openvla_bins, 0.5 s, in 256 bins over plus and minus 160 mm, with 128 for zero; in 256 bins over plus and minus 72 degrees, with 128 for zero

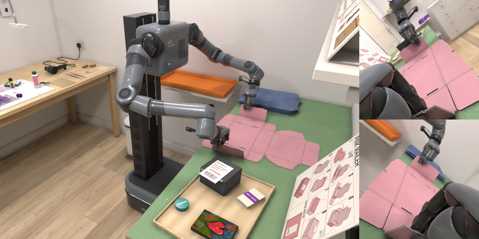R 178 110 1215, 16 73 66, 57 -62 54, 0, tips 16 34 122, 24 47 122, 6 49 124, -13 41 58. L 379 -67 1532, -10 96 24, 35 -20 92, 0, tips 16 -33 122, 23 -46 123, 6 -48 123, -13 -41 58. Base. Camera 741, 1 -87 -49

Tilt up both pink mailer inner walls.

133 117 154 86 115 159 0 128 128 128 128 128 128 128 128 128 128 129 127 117 141 109 177 141 112 0 128 128 128 128 128 128 128 128 128 128 128 128 128 128 128
